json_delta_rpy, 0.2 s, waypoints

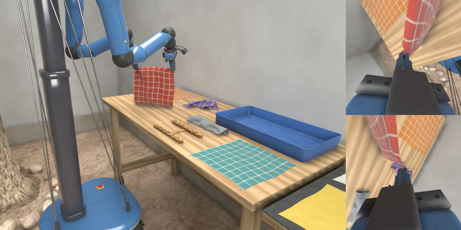R 524 -42 256, 37 34 -87, 64 58 50, 1. L 363 137 250, 38 33 -86, -64 -58 -51, 2. Base. Camera -301 -1316 478, 52 79 -32, 84 -54 1

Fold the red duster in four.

{"right": {"position": {"x": -7.1, "y": -8.4, "z": -6.9}, "rotation": {"roll": 0.0, "pitch": 0.0, "yaw": -0.5}, "grip": 0.00}, "left": {"position": {"x": -8.6, "y": -5.8, "z": -7.8}, "rotation": {"roll": 0.1, "pitch": 0.4, "yaw": 0.1}, "grip": 0.06}}
